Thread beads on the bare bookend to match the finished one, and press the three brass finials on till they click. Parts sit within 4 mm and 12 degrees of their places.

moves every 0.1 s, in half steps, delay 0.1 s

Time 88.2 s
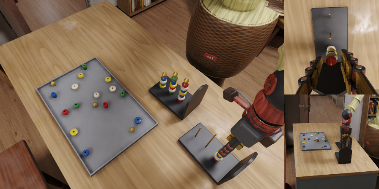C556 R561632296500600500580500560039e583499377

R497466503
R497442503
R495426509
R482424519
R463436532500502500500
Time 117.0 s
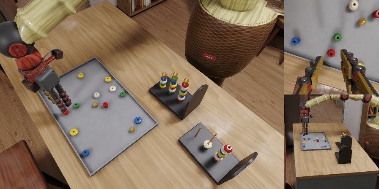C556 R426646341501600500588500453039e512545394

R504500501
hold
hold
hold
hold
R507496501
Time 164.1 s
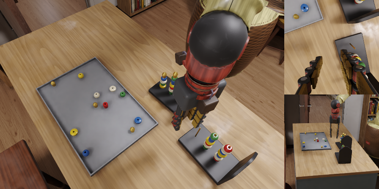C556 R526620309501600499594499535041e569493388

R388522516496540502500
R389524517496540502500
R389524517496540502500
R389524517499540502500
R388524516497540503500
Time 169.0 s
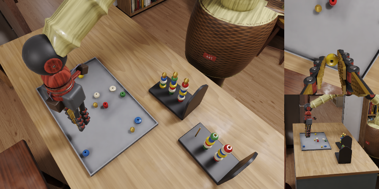C556 R452639320497600495592500461025e527527386

R615472497501460498500
R612474497501460498500
R610474496501460498500
R609474497500460497500
R609476497500458497500
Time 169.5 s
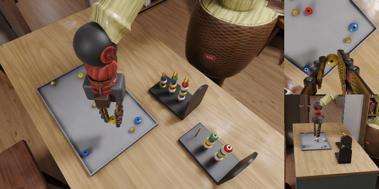C556 R480632319498600495600501495025e544508388

R609476497501458498500
R609476497501460498500
R612474497501460498500
R615474497500460497500
R616474498501460498500
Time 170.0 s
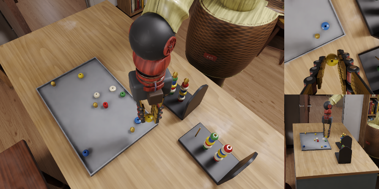C556 R508627318500600495595501530025e559497391

R616474498501462498500
R612476497501468498500
R603482498500474497500
R587494499500484497500
R568508500
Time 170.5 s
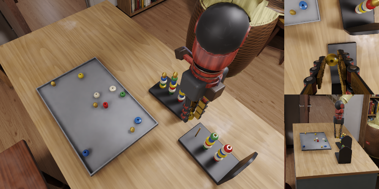C556 R536621317501600496582501557025e574488394

R540516499
R517520501500500497500
R505512504
hold
hold
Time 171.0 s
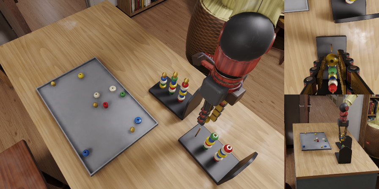C556 R546625316503600496580500560025e577489393

hold
hold
R496496502
hold
hold
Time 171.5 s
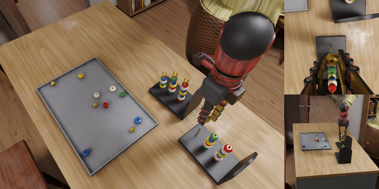C556 R546625316503600496580500560025e577489393

R499498504
hold
hold
R500508500
R501520498
R503540500
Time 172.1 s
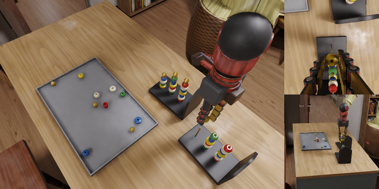C556 R546626316503600496580500560025e577489393

R500550500
R500550503
R500538503
R499526504
R499524504
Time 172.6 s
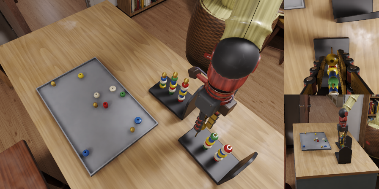C556 R546637315503600496580500560025e575495387

R499534502
R500548503
R500560503
R499560504500500500518
R499548504
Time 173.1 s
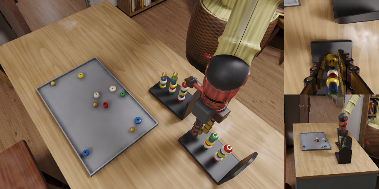C556 R546648315503600496580500560025e573501382

R500528503
R500512503
hold
hold
hold
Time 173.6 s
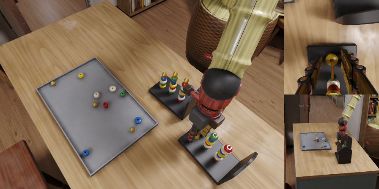C556 R546656315503600496580500560043e571506379

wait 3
R500484503
R500466503
R500440503
R499418504
R497398503500502500500
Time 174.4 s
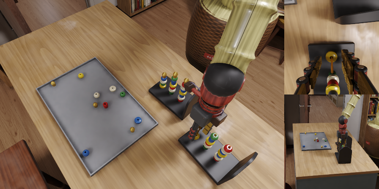C556 R546651316503600496580500560043e572502382

R493388505500508500500
R481394513500520500500
R466406521502532501496
R455426532503538500500
R445440538503540500500
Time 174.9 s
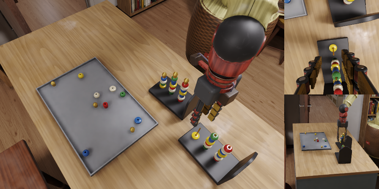C556 R543626318502600495587501549043e576489394

R441454542503540500500
R440462544503540500500
R441468542502540501500
R441474542502540501500
R443480543504540501500
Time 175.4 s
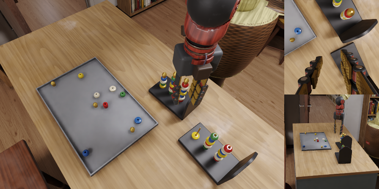C556 R529614327501600496599500516039e573483403

R441484542504540501500
R441486539502540501500
R444488542502540501500
R444486542503540500500
R444488542503538500500
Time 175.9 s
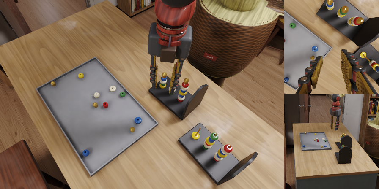C556 R514611337500600498598500481039e568482407

R443494541502538501500
R443500541502540501500
R443504541502540501500
R444510542503540500500
R445520540503538500500
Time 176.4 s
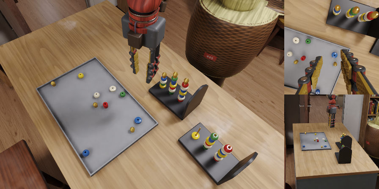C556 R499610348500600499586500448039e562483410

R447528539500538500500
R451540537499540502500
R455550535502540501500
R463562529502540501500
R469572524500538503500
